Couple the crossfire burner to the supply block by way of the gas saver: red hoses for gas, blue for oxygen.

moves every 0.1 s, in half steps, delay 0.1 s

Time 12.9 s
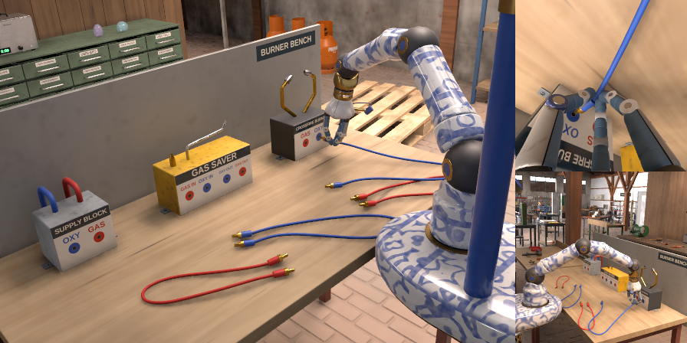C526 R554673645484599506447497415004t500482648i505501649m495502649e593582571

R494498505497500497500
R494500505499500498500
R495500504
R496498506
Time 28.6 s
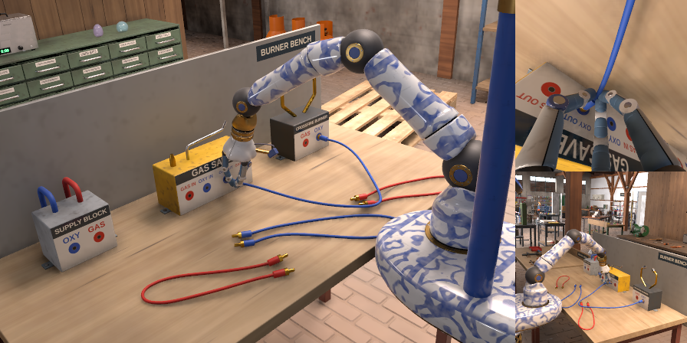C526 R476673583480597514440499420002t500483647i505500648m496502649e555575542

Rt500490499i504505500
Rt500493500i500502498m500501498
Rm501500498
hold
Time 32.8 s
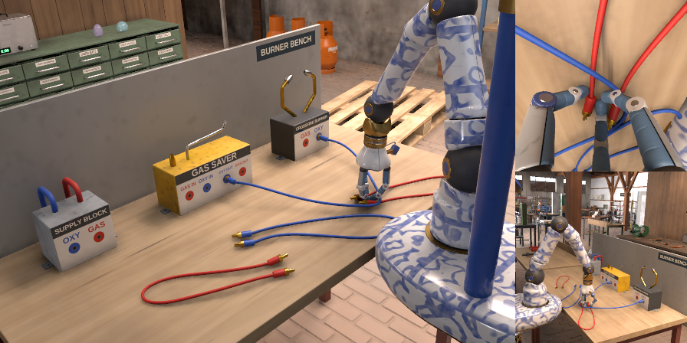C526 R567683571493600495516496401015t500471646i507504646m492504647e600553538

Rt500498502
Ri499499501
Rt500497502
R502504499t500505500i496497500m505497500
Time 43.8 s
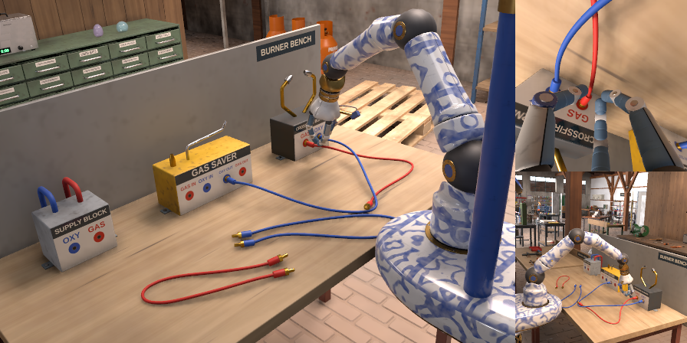C526 R541665632483597517429500430015t500470647i508504647m493503647e588568557

R532490412516450488500
R530498416523448487500
R529502419523446487500
R528500421520444486500
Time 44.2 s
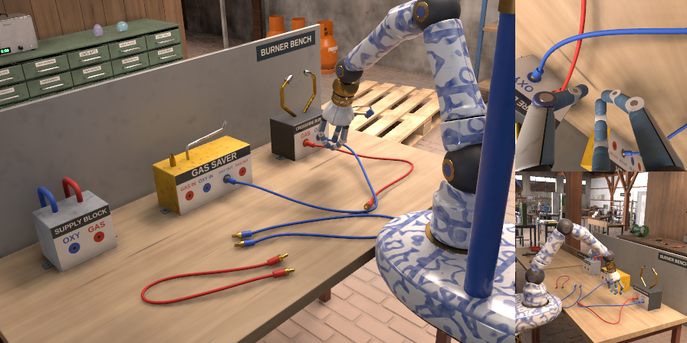C526 R548662613483596524459516410015t500470647i508504647m493504647e595556542

R528500423517444484500
R527500424510444482500
R526502427497444479500
R525502429487444477500
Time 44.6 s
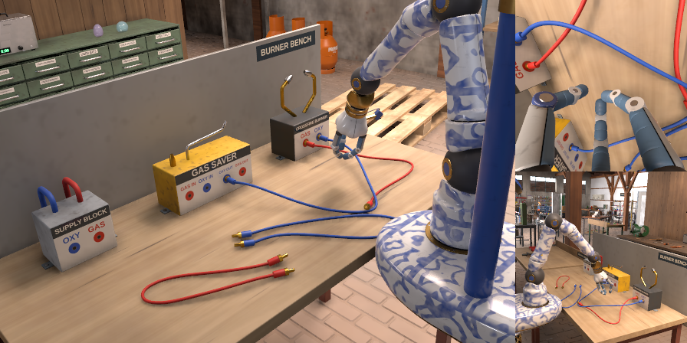C526 R554662596482594529502530405015t500470647i508504647m493504647e600549527

R525502429480444476500
R524504432477448478500
R522510437476454480500
R520512442477460484500
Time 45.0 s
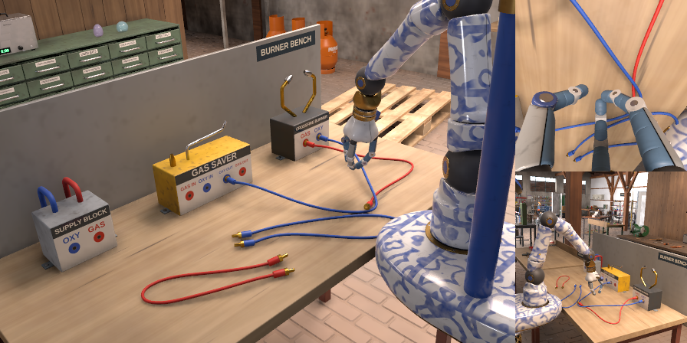C526 R559663580490599512545515412016t500470647i508504647m493504647e602548522

R520514447482466489500
R520520442486466493500
R518524443489470494500
R516520458494480496500
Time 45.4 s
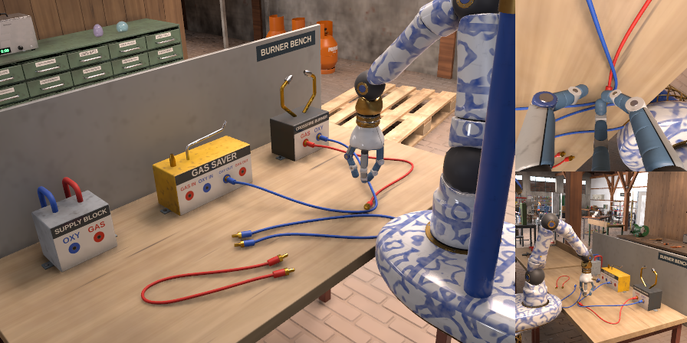C526 R564667567498600497570500428016t500470647i508504647m493504647e611549528

R509514476497488499500
R504506489
hold
hold
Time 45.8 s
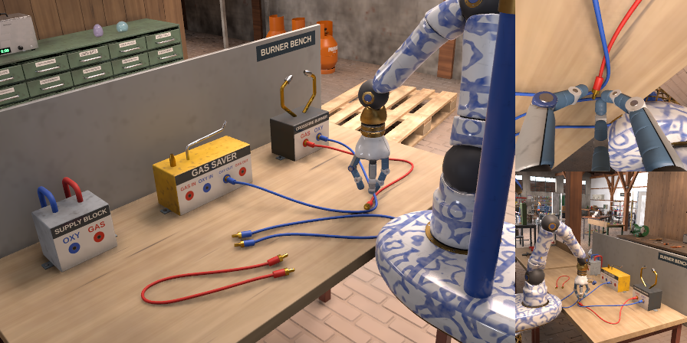C526 R566670560500600495577497436016t500470647i508504647m493504647e614550530

R502512495497504499500e512510521
R502524490497506499500e517516536
R502536490498506501500e513520547
R500544491498506501500e507524549
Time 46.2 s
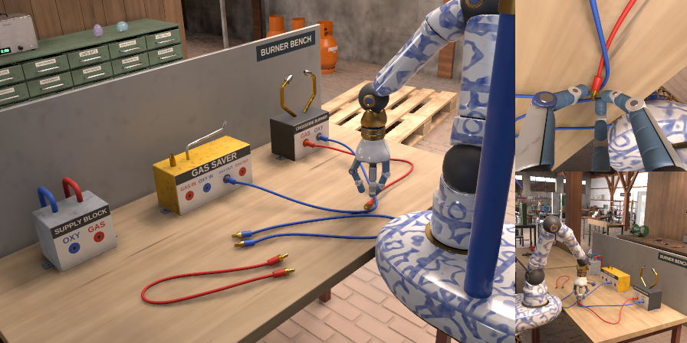C526 R566673559500600493575496434016t500470647i508504647m493504647e616552534

R500536496e500520538
R499522498e496510520
R499512498e495504509
R500506500e495500504
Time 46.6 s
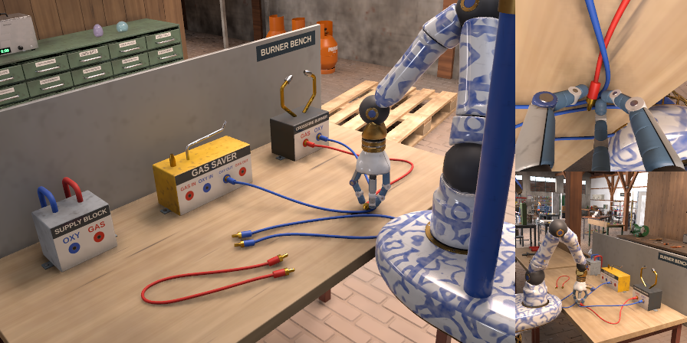C526 R566680558499600492574495432016t500470647i508504647m493504647e616556543

R493504503500504500500
R484506508501510502500
R475506512501514502500
R468506512501518502500
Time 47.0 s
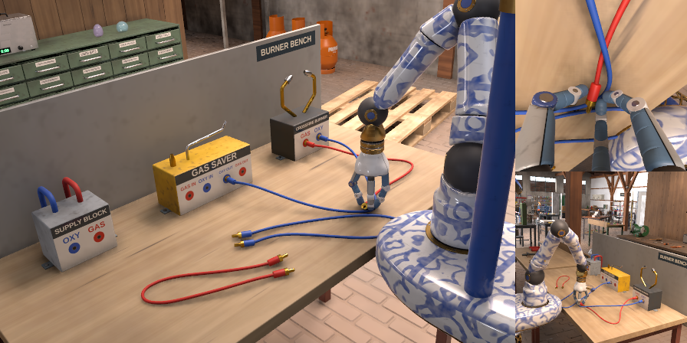C526 R565681558499600492571495430017t500470647i508508648m493504647e615557544

R466506513499520503500
R466506513499520503500
R468506512501516502500
R474504510501512502500
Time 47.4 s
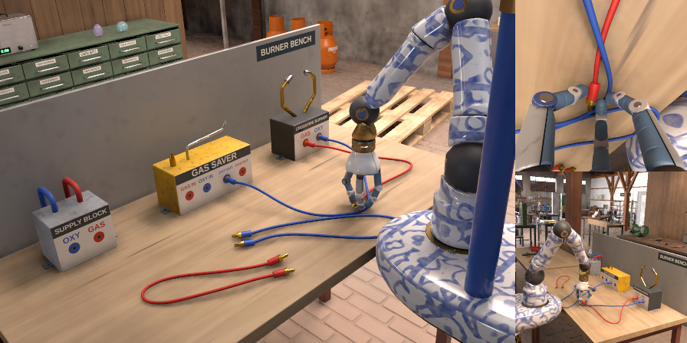C526 R560681561499600492560495420019t500470647i508512648m493504647e611558547

R484494508
R494480505
R503458501501498502500
R507444501501494502500
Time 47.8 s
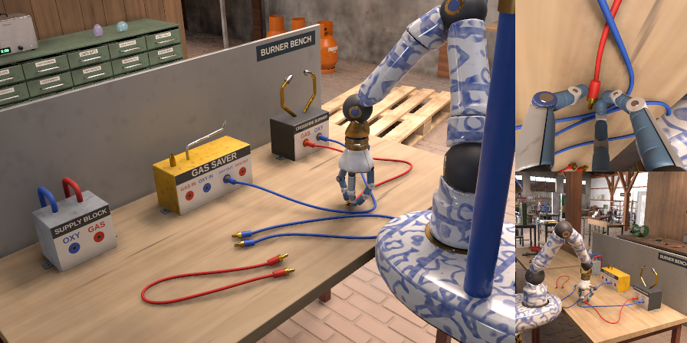C526 R556679562498600492556495417016t500470647i508505647m493504647e610558547

R508452503
R507468506501496502500
R503484503
hold
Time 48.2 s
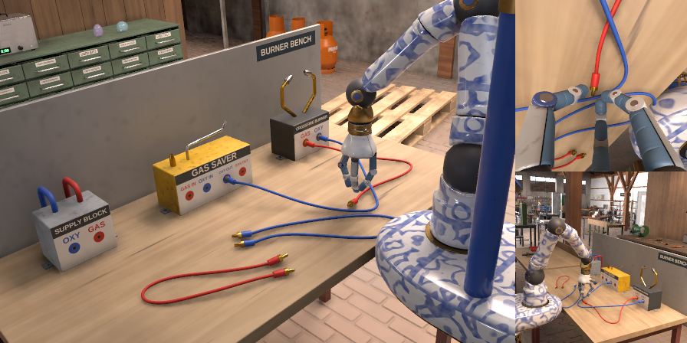C526 R558669563497600493559497419016t500470647i508504647m493504647e614554538

R500500500
hold
R501500502
R503508505498494501500
R507516510498486501500
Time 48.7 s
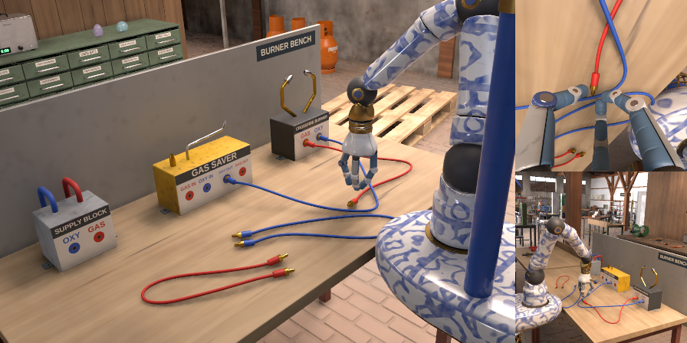C526 R558669563497600493559497419015t500470647i508504647m493504647e615554538

R510528517497470503500
R512536521496460506500e540548568
R512544521496462506500e545560574
R509548516497472503500e531556563
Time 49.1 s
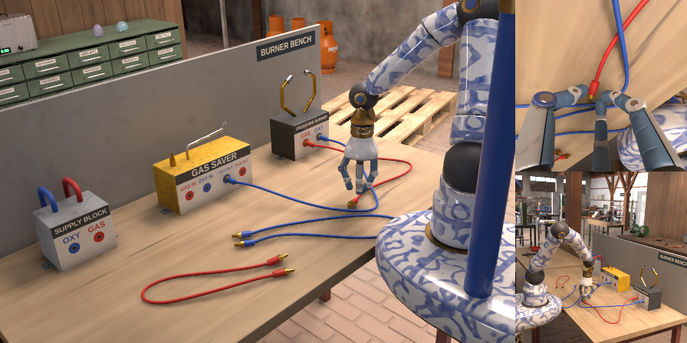C526 R560675566496599490574496433015t500470647i508504647m493504647e620560548

R503540507499486503500e511536539
R501526502e499516518
R502512499502500499500e496504506
hold
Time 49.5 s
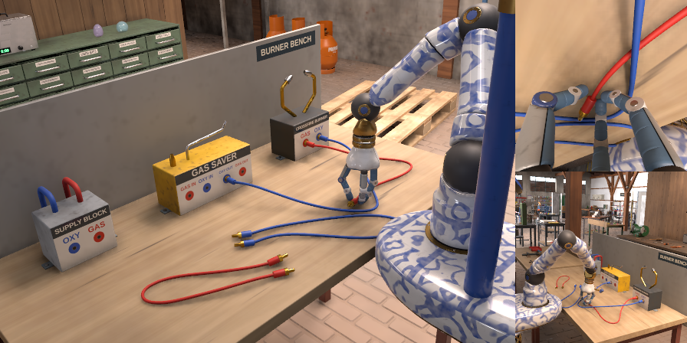C526 R561683569495599488583498444015t500470646i507504646m493504647e624569558

Rt500501501
Rt500502501i500501501
Rt500502500i498499500m503499499
R502504499t500505500i497498500m504498500
